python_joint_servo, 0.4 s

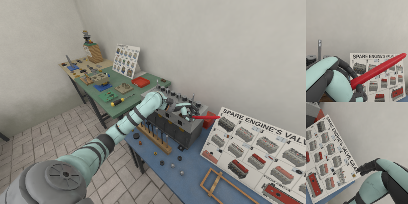R joints 120 106 -104 124 105 -62 50, 456 -327 1073, 0 0 -100, 98 21 0, 81, tips 13 -10 103, 18 89 104, 3 90 105. L joints 35 39 -10 103 102 -72 56, 525 124 984, -20 -83 -53, -97 23 0, 4, tips 14 -27 90, 15 -50 91, 5 -38 53. Torso joints 231. Base. Head 35 31. Camera 141 51 1369, 62 50 -61, 57 -82 -8
right.servo_j([2.086, 1.850, -1.816, 2.172, 1.838, -1.085, 0.876])
right.gripper.move(0.081)
right.move_thumb(0.013, -0.010, 0.103)
right.move_index(0.018, 0.089, 0.104)
right.move_middle(0.003, 0.090, 0.105)
left.servo_j([0.619, 0.688, -0.175, 1.791, 1.788, -1.259, 0.980])
left.gripper.move(0.004)
left.move_thumb(0.014, -0.027, 0.090)
left.move_index(0.015, -0.050, 0.091)
left.move_middle(0.005, -0.038, 0.053)
torso.move(0.231)
base.move(0.000, 0.000, 0.000)
head.move(0.615, 0.539)

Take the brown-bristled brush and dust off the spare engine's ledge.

right.servo_j([2.087, 1.851, -1.815, 2.172, 1.839, -1.085, 0.875])
right.move_middle(0.003, 0.089, 0.105)
left.servo_j([0.666, 0.598, -0.268, 1.832, 1.699, -1.244, 1.036])
left.gripper.move(0.000)
left.move_thumb(0.017, -0.045, 0.080)
left.move_index(0.019, -0.032, 0.079)
